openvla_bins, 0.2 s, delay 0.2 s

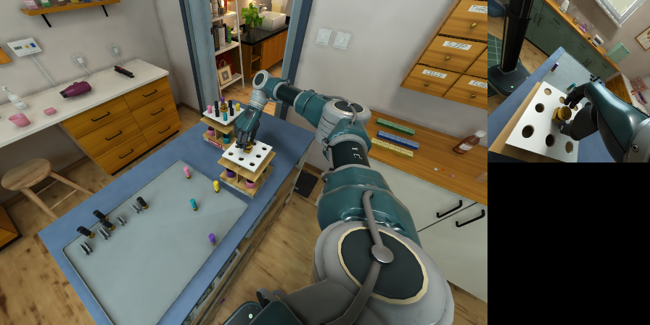R 16 -76 717, -6 69 72, -59 56 -58, 35, tips 15 22 124, 24 72 125, 6 72 125, -10 40 66, -21 39 60. Base. Head -39 48. Camera 714, 2 -65 -76

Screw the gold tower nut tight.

128 128 128 128 147 147 73 128 125 128 128 126 128 128 125 128 128 128 128 128 128 128 128 128 128 128 128
